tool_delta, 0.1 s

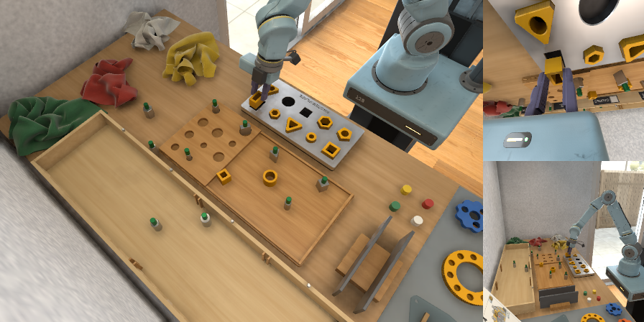R 36 674 589, -14 97 -20, 76 -2 -65, 23. Base. Camera 737, -3 87 50, 100 3 0

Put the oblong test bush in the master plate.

R502500502500499500477 B500500500
